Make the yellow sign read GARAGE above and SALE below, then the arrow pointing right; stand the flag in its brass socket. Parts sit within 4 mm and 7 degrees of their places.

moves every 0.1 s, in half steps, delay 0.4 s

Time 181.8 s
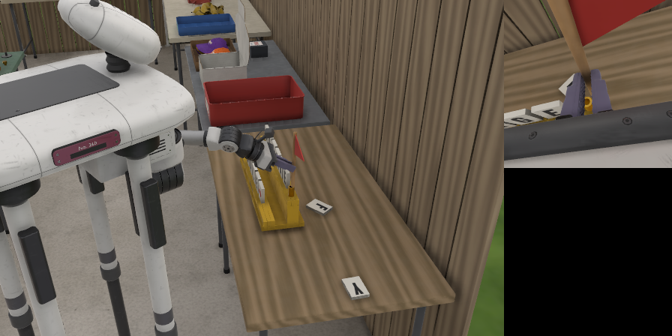C531 R528725626586550511513500401010e388696626

R497502513499500498500
R494506521
R494508521499502498500
R496506517
R499506508
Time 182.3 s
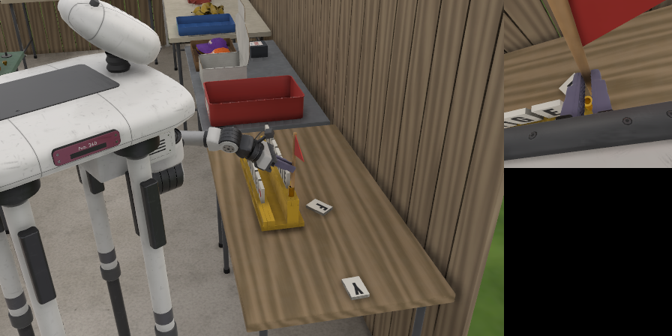C531 R528726627586550511513500401010e388696626

R503508503
R503510500
R503510500
R502508499
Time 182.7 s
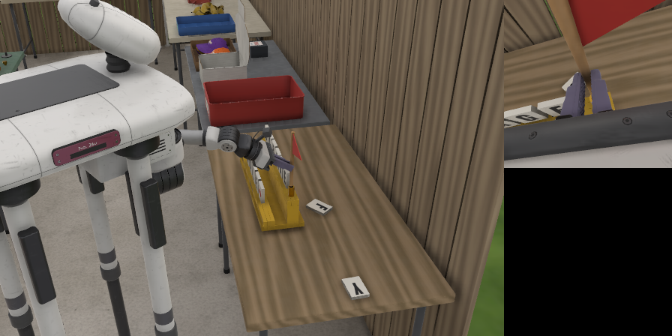C531 R527727630586550510512499401010e387694625

R500506500
R500504500
R500502500
hold
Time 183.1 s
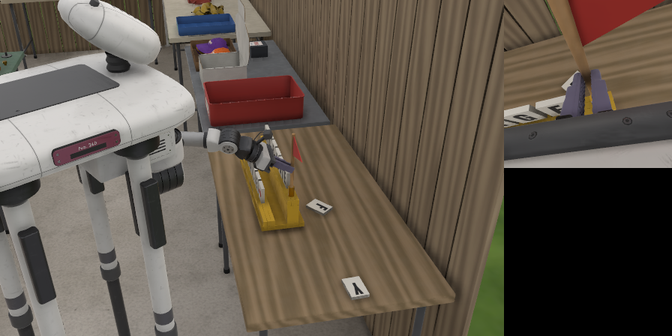C531 R527729630586550510512499401010e387696626

hold
R500514500
R499526498
R499530498
R500526500
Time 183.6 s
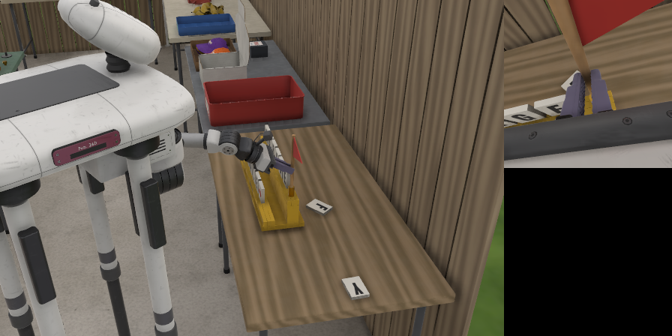C531 R527730630586550510512499401010e387697625

R500520500e502508499
R500514500500500500520
hold
hold
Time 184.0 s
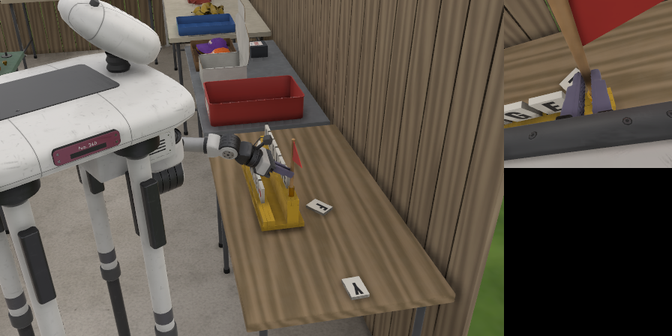C531 R527735630586549510512499401010e387701624

hold
hold
hold
hold
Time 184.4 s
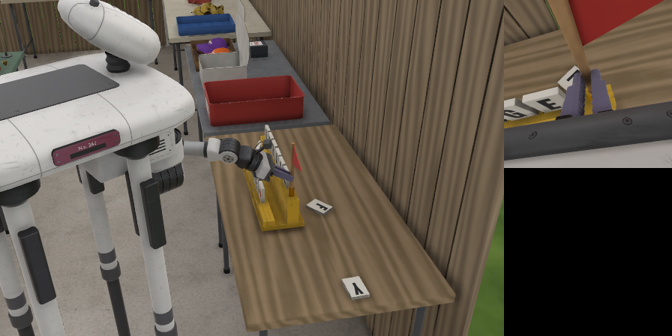C531 R527737630586549510512500401013e387702624

hold
R483490498500500500514
R466478497
R449462495
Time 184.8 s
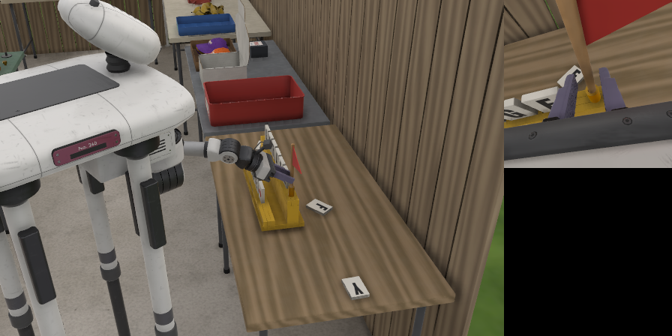C531 R527737630586549510512499401030e387702624

R442446493e444416471
R440434493e448396465
R442430493e454386457
R451436494e462390454
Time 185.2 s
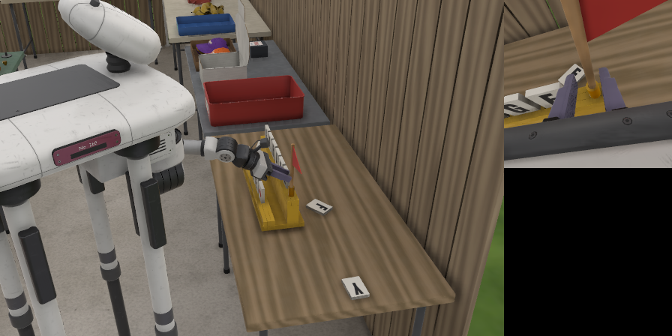C531 R522734630586550510512499401040e381696621

R461446496
R471460496
R479470497
R489486499e493482485
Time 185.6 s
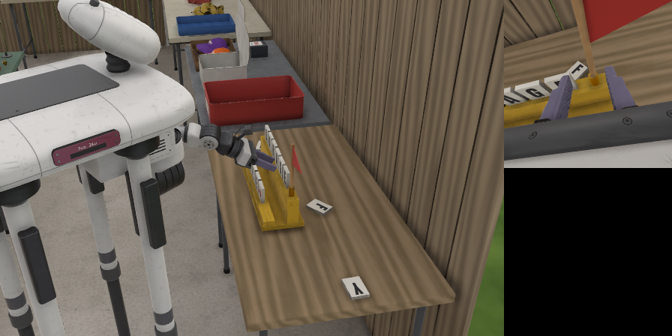C531 R509720628586550510512499401044e370673612

R497496500e499492496
Re500498500
hold
hold
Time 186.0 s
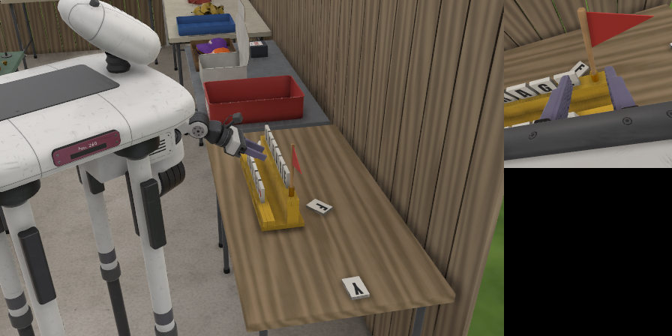C531 R503712627586550510512499401044e367663605

hold
hold
hold
hold
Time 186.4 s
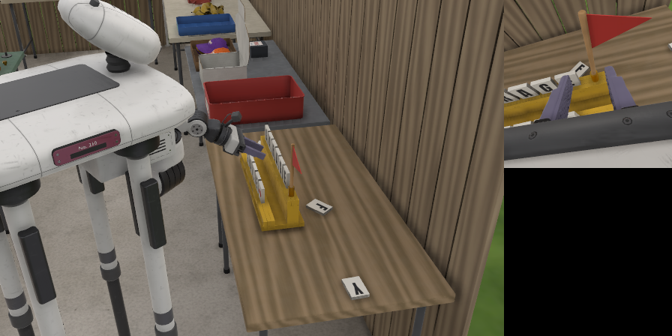C531 R503712627586550510512499401044e367662605

hold
hold
hold
hold
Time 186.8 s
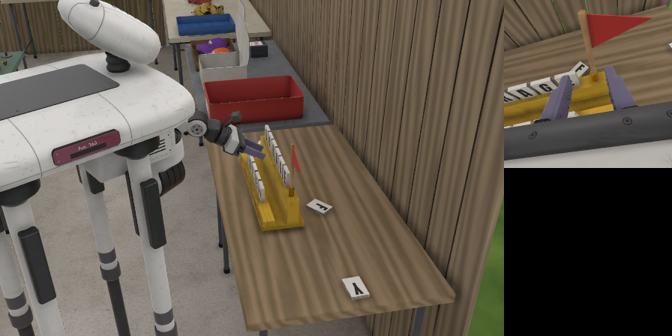C531 R503712627586550510512499401044e367663605

hold
hold
hold
hold
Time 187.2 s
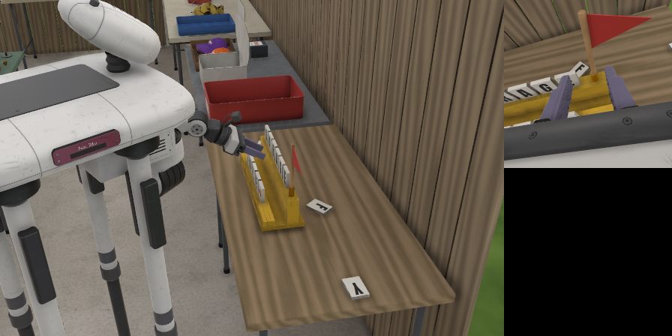C531 R503712627586550510512499401044e367663605

done
